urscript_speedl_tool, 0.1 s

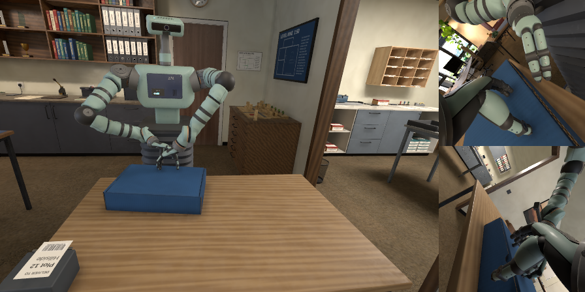R -249 465 1009, 34 83 -45, 82 -49 -30, 70, tips 13 -2 105, 17 80 106, 4 81 105. L -223 464 921, 0 100 0, 100 0 3, 70, tips 12 2 104, 18 -81 105, 4 -81 105. Base. Camera 566, 2 35 94, 100 -5 0

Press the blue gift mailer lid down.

speedl(in_tool([0.000, 0.000, 0.000, 0.00, 0.00, 0.00]), a=5) # right
rq_move(32) # right
set_thumb([0.000, 0.000, 0.000]) # right
set_index([0.000, 0.000, 0.000]) # right
set_middle([0.000, 0.000, 0.000]) # right
speedl(in_tool([-0.001, 0.004, 0.018, 0.00, 0.00, 0.00]), a=5) # left
rq_move(35) # left
set_thumb([0.000, 0.000, 0.000]) # left
set_index([0.000, 0.000, 0.000]) # left
set_middle([0.000, 0.000, 0.000]) # left
set_base([0.000, 0.000, 0.00])
